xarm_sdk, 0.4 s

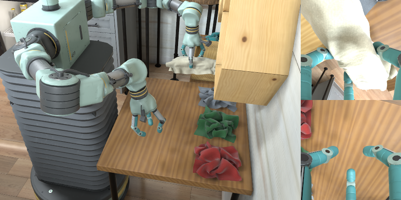R 462 -239 110, 25 0 -97, -93 26 -25, 50, tips 0 -33 146, 29 16 146, -28 17 147. L 563 265 115, 8 1 -100, -1 -100 -1, 63, tips 0 49 147, 27 -22 145, -27 -22 145. Base. Camera 618 -999 846, -16 77 -62, 98 20 0
right.set_servo_cartesian([462.4, -239.1, 110.4, -165.7, 3.7, -104.4])
right.set_gripper_position(299)
right.move_thumb(0.0, -33.4, 146.4)
right.move_index(28.6, 16.2, 146.4)
right.move_middle(-28.3, 16.6, 146.6)
left.set_servo_cartesian([562.7, 265.2, 114.9, -179.2, -4.7, -0.5])
left.set_gripper_position(378)
left.move_thumb(0.0, 49.2, 146.6)
left.move_index(26.5, -21.7, 145.4)
left.move_middle(-27.3, -22.3, 145.2)
base.move(0.0, 0.0, 0.0)

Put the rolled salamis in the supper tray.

right.set_servo_cartesian([462.3, -239.1, 110.4, -165.7, 3.7, -104.4])
right.set_gripper_position(300)
right.move_thumb(0.0, -34.2, 146.4)
right.move_index(28.5, 16.0, 146.4)
right.move_middle(-28.4, 15.8, 146.5)
left.set_servo_cartesian([585.6, 313.7, 116.1, -181.3, -7.9, 17.9])
left.set_gripper_position(289)
left.move_thumb(0.0, 31.2, 143.6)
left.move_index(20.5, -12.2, 143.2)
left.move_middle(-20.8, -11.9, 142.7)
